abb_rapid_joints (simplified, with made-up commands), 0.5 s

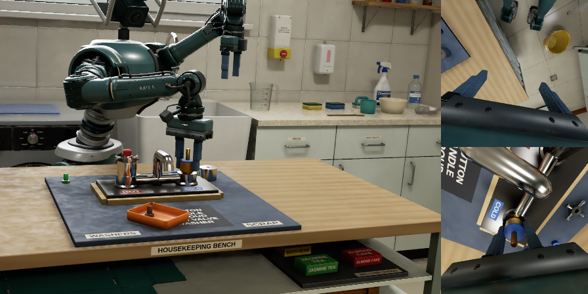R joints 82 71 -72 78 85 -99 -74, 468 -498 83, 0 1 -100, -99 16 0, 37. L joints 126 10 -95 80 -56 98 -110, 417 -8 277, 0 0 -100, 0 100 0, 110. Torso joints 341. Base. Camera 1015 -1974 458, -29 93 -20, 95 31 6
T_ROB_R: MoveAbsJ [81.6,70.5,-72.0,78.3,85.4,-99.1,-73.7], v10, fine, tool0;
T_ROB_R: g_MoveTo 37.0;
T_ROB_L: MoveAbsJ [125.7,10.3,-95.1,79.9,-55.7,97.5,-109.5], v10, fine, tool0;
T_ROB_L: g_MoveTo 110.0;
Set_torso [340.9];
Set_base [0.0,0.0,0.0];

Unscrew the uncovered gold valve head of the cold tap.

T_ROB_R: MoveAbsJ [82.9,70.7,-73.6,77.6,86.1,-99.3,-135.2], v20, fine, tool0;
T_ROB_R: g_MoveTo 0.0;
T_ROB_L: MoveAbsJ [125.7,10.2,-95.1,79.9,-55.7,97.5,-109.5], v10, fine, tool0;
Set_base [0.2,0.0,0.0];
